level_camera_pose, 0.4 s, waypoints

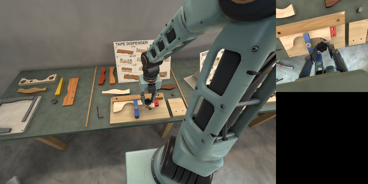R 58 549 378, 2 100 0, 98 -2 18, 41. Base. Camera 680, 0 78 62, 100 0 0
R514637345502600500598498518041 B500500500

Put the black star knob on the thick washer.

R498638343501600500585499553027
